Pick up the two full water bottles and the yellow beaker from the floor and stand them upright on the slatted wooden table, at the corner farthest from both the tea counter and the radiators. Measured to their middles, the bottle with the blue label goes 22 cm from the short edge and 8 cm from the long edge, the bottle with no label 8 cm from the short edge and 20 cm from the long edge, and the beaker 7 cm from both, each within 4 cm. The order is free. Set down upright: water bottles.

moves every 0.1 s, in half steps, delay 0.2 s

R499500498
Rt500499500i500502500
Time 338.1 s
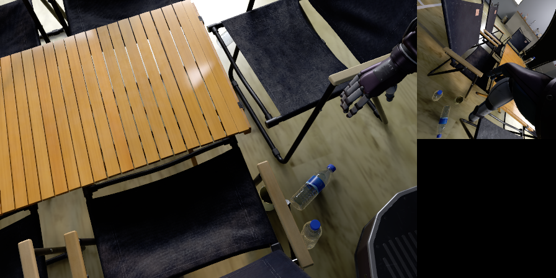C561 R571692372500600500406500467081t513490603i518589604m503590605r489590602l476588586e652649411

Rt500493497i500508496m500505498r500502499
Rt499487493i500516491m500512493r500508496l500504497
Rt500483488i500518488m500515490r500515490l499510493
Rt499485488i500516488m500514490r500517489l498515486
Ri500511491m500511492r500511492
Rt501496496i500507493m500507495r500508493
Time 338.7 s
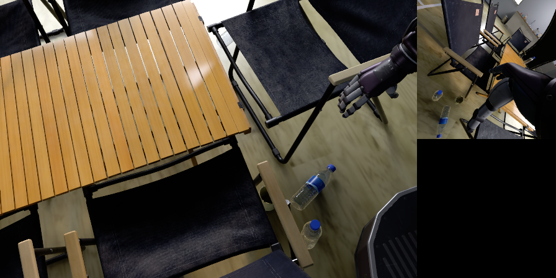C561 R571692372500600500406500467081t512475595i518602598m503602598r489600596l476592583e652649411

Ri500502497m500504497r500504496
hold
R499502498l499503496
R499506498e500506500
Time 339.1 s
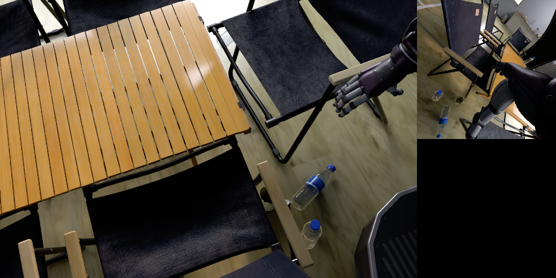C561 R571692372500600500406500467081t513469589i518611590m503611591r489610588l475601574e652649411

R499512498e500514500
R499520498l499503496e498522501
R499528498e498528501
R499536498e500534500
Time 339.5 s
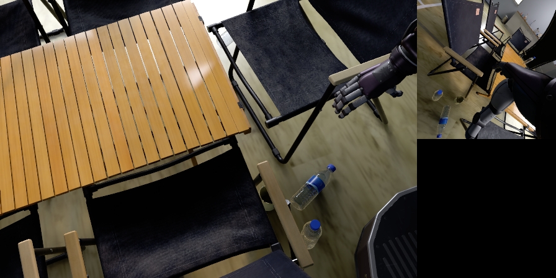C561 R571695372500600500406500467081t513469589i518610590m503611591r489611588l475603573e652651411

R499540498e500540500
R499548498e500546500
R499554498e500552500
R499558498e501554497
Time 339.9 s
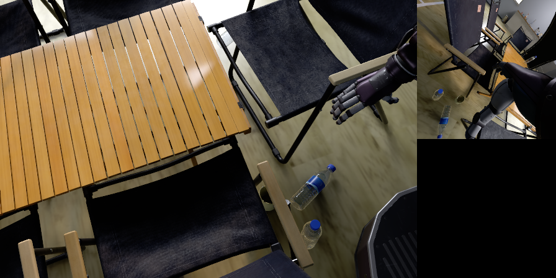C561 R571703372500600500406500467081t513469589i518610590m503611591r489611588l474603572e652659411

R498554496e501552497
R498548496e500546500
R499544498e500542500
R499542498e501540502
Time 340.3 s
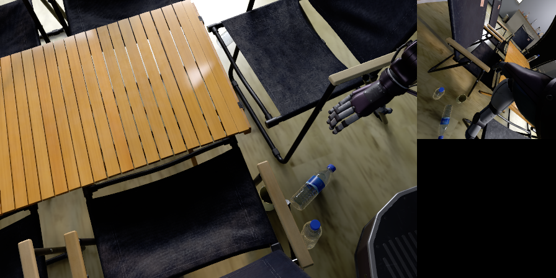C561 R571712372500600500406500467081t513469589i518610590m503611591r489611588l474603572e652667411

R499542498e500542500
R501540497e500542500
R499544498e500544500
R499544498e500544500
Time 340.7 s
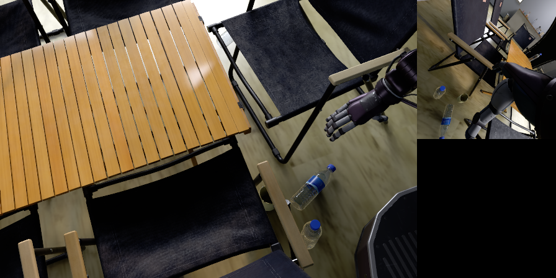C561 R571721372500600500406500467081t513469589i518610590m503611591r489611588l474603572e652675411

R499542498e500544500
R499544498e500544500
R499544498e500544500
R499544498e500544500
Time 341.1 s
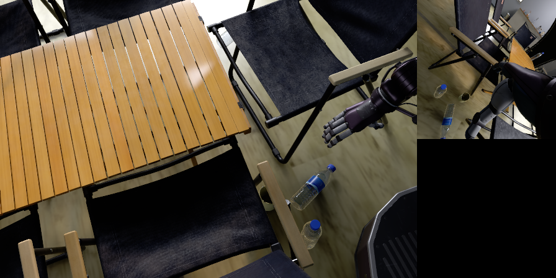C561 R571731372500600500406500467081t513469589i518610590m503611591r489611588l474603572e652686411

R499542498e500542500
R499540498e501540502
R499540498e501540502
R499540498e500542500
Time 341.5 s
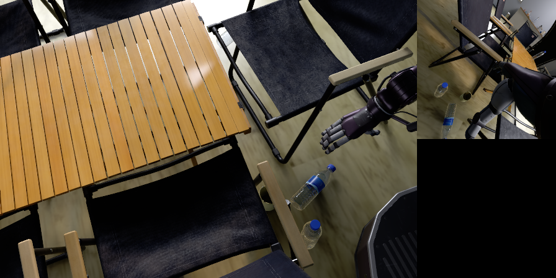C561 R571739372500600500406500467081t513469589i518610590m503611591r489611588l474603572e652695411

R499542498e500542500
R500544500e500542500
R500544500e500544500
R499546498e500546500
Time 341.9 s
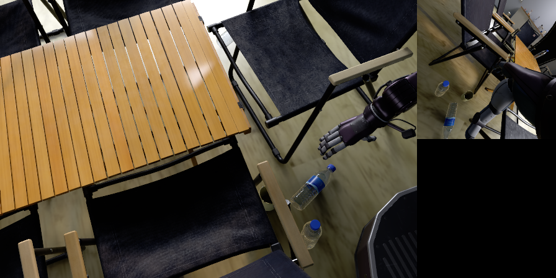C561 R571747372500600500406500467081t513469589i518610590m503611591r489611588l474603572e652701411

R499544498e500546500
R499546498e500546500
R499544498e500544500
R501542497e500542500
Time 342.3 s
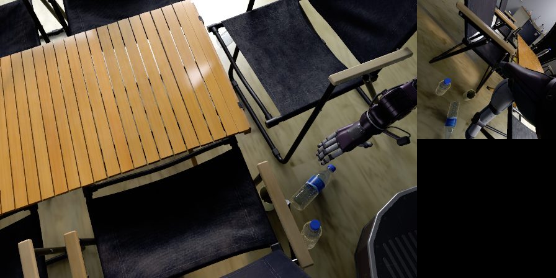C561 R571756372500600500406500467081t513469589i518610590m503611591r489611588l474603572e652710411

R499542498e500542500
R500542500e500542500
R500544500e500542500
R499544498e500544500
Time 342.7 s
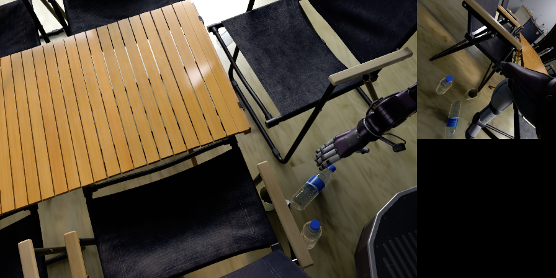C561 R571764372500600500406500467081t513469589i518610590m503611591r489611588l474603572e652718411

R499542498e500544500
R499544498e500544500
R500542500e500542500
R499540498e500542500
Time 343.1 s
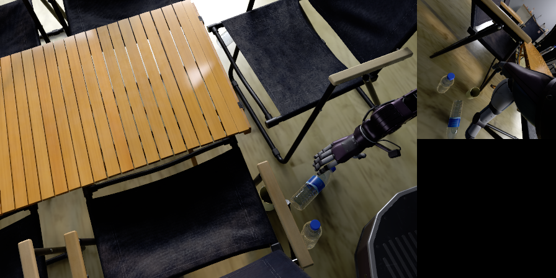C561 R571773372500600500406500467081t513469589i518610590m503611591r489611588l474603572e652727411

R499540498e498540501
R499542498e500542500
R500542500e500542500
R500542500e500544500
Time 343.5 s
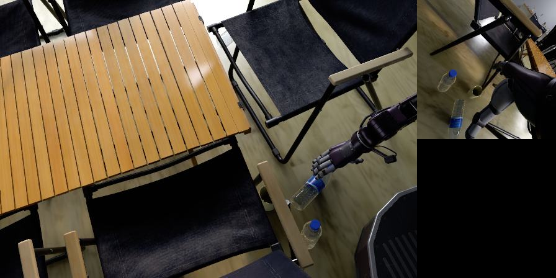C561 R571781372500600500406500467081t513469589i518610590m503611591r489611588l474603572e652735411

R499536498e499542503
R499530498e499538503
R499522498e499528503
R500516500e500518500
